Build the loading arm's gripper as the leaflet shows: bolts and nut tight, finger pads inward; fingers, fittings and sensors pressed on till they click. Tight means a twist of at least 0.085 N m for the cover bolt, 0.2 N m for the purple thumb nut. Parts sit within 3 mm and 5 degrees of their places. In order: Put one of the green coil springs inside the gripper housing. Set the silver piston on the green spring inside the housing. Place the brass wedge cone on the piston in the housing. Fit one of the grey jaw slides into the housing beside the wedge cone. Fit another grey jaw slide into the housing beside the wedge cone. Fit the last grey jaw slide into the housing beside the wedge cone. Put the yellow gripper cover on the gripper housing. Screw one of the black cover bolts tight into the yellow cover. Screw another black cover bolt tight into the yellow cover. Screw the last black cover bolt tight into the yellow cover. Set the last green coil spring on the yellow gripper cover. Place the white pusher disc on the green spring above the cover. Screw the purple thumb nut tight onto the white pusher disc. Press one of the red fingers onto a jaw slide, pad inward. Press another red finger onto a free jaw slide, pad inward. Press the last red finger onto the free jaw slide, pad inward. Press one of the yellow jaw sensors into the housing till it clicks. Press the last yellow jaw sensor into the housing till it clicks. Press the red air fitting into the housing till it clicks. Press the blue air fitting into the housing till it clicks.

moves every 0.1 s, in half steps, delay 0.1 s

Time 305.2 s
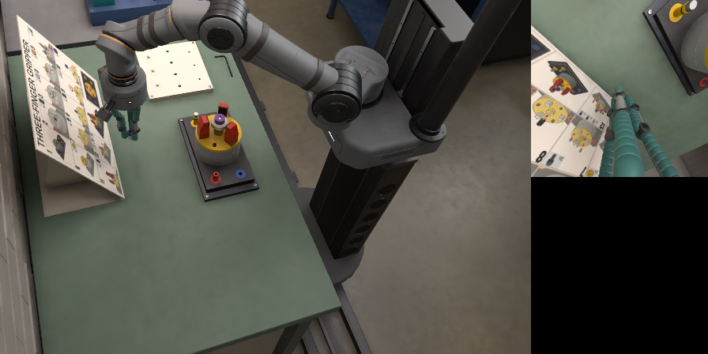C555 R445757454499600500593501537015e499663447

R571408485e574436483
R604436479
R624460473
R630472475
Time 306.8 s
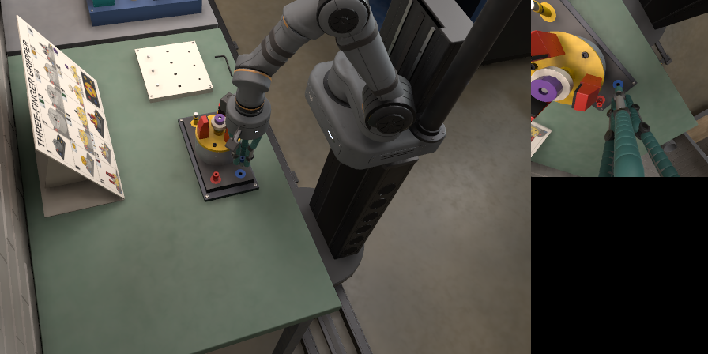C555 R517761439501600500593499537015e550637437

R500524500
R501508502
hold
hold
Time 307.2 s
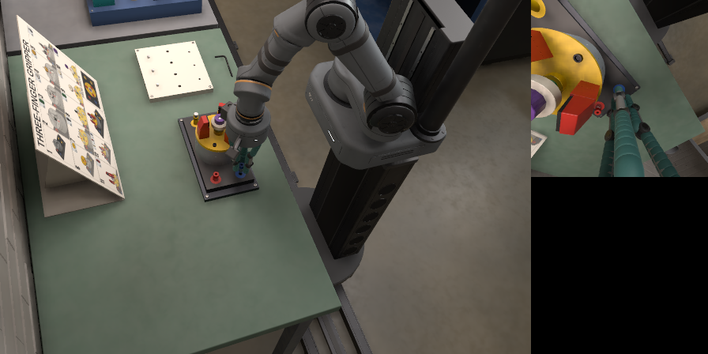C555 R517766439500600500593500537015e546641438

hold
R499506498
R500512500
R500516500
R500518500
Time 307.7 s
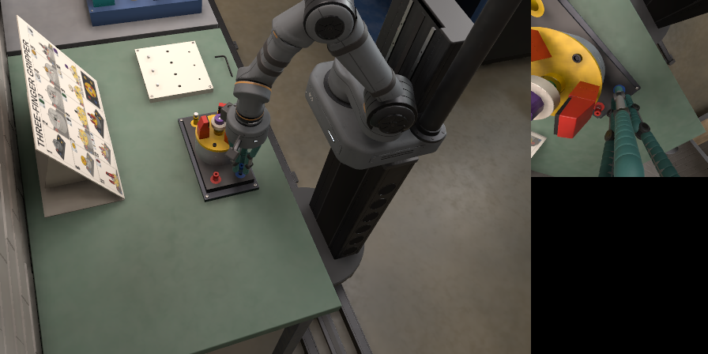C555 R517768439500600500593500537015e544643438

R500516500
R500514500
R500508500
hold
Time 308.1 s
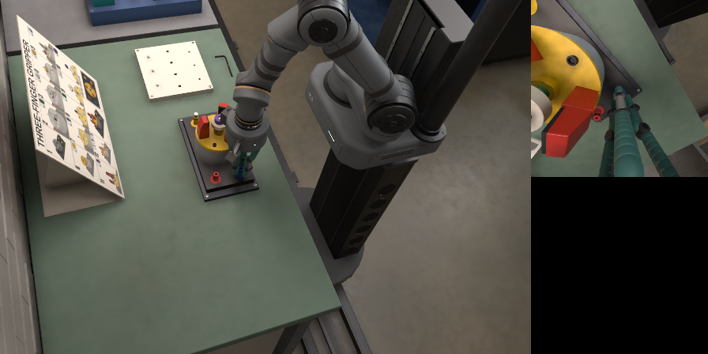C555 R517771439500600500593500537015e543644438

hold
R500502500
R500498500
hold
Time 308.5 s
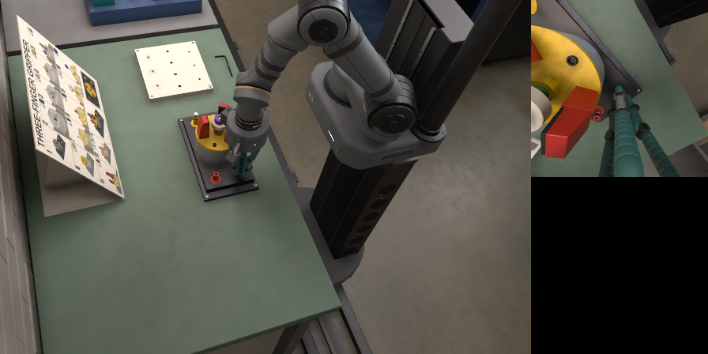C555 R517771439500600500593500537014e543644438

hold
R500498500500500500515
R500498500500500500507
hold
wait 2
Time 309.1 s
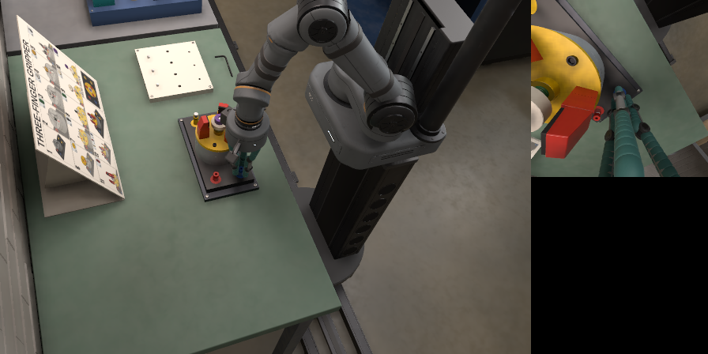C555 R517771439500600500593500537016e543644438

hold
R500492500
R500480500
R504460495500498500538
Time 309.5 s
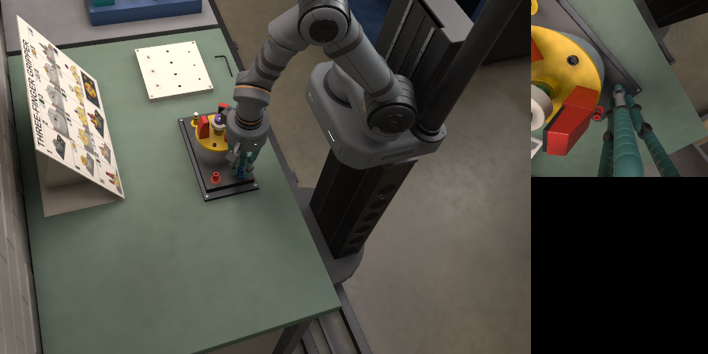C555 R517769439500600500593500537022e544642438

R510438489
R516418481
R523406472
R527404467
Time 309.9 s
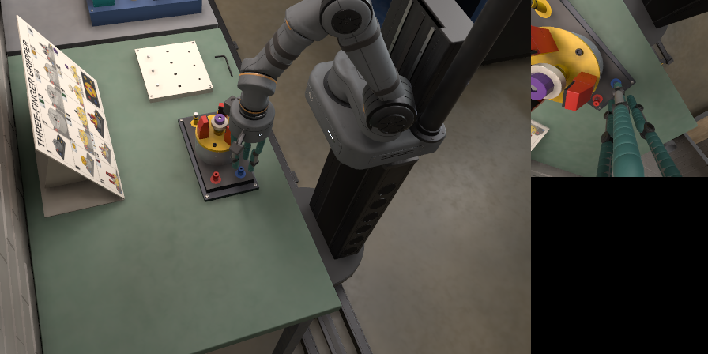C555 R519757436499600500593501538034e553636436

R525410468
R519430474
R513454483
R506476491
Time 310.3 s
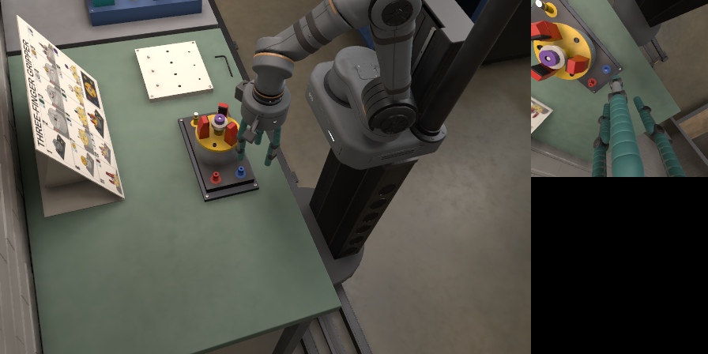C555 R524738430499600500593501538060e570628434

hold
hold
R500500500
hold
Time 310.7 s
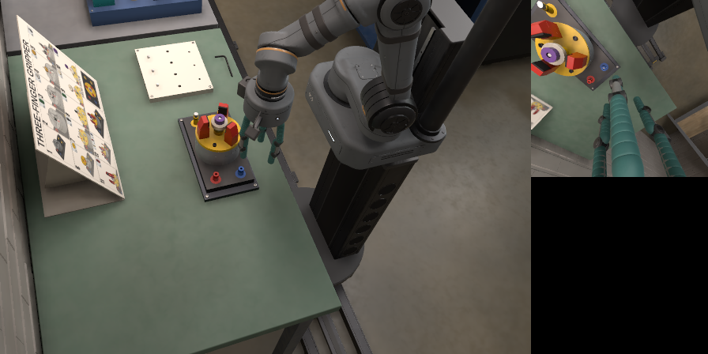C555 R525735429500600500593500537060e572627434

hold
hold
hold
hold
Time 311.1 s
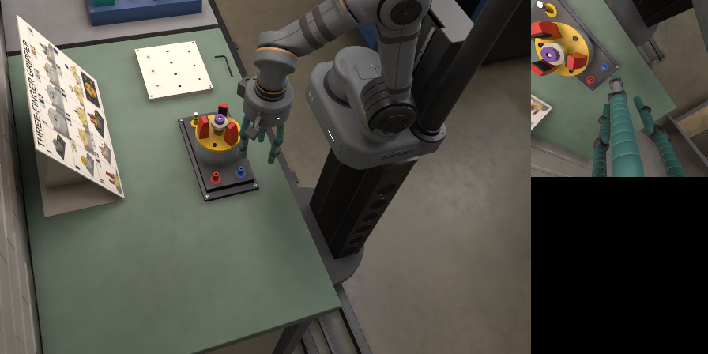C555 R525735429500600500593500537060e572627434

hold
hold
hold
hold
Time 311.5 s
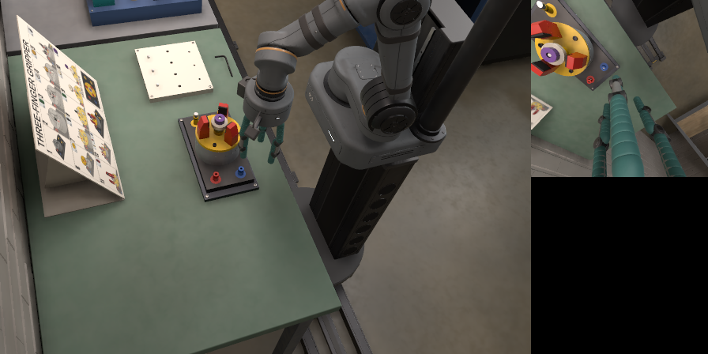C555 R525735429500600500593500537060e572627434

done
